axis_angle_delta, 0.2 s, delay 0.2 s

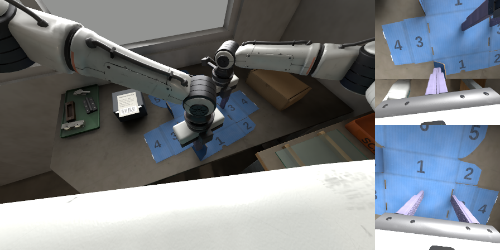R 505 -168 765, 0 0 -100, 39 -92 0, 89. L 324 -67 806, 2 -5 -100, 38 -92 6, 0. Base. Head -7 59. Camera 136 -8 1266, 52 -6 -85, -12 -99 0

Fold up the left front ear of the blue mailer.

right position: -0.1 0.0 -1.1; rotation: -0.10 0.99 -0.10 0.2; gripper: 9.0
left position: 0.8 -1.8 -3.5; rotation: -0.90 -0.44 -0.02 3.5; gripper: 0.5
base: 0.0 0.0 0.0
